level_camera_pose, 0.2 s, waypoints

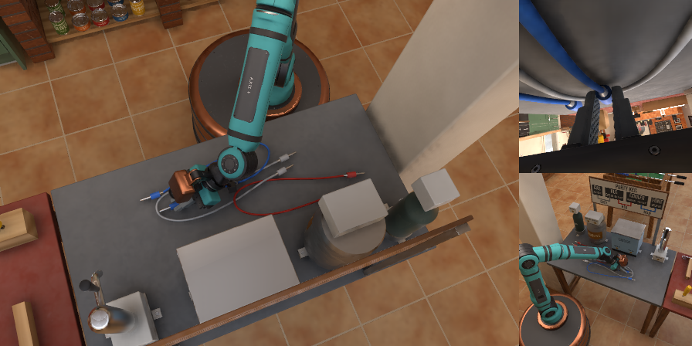R -148 1141 338, -72 61 -32, 41 0 -91, 15. Camera 1161, 6 93 35, 100 -7 0
R463785335428561468541500409015

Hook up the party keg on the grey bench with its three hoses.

R459776331433562460552500414000
